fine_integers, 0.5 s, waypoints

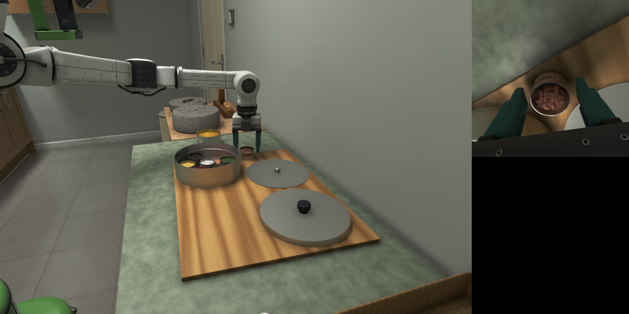R 924 202 47, 0 0 -100, 95 -30 0, 66. Base. Camera 708 -684 429, 18 89 -41, 98 -20 -2
92353,20207,4714,25370,18521,26,6595,0,0,0

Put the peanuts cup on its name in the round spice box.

92333,20301,4159,25343,18532,71,5895,2,-1,-1
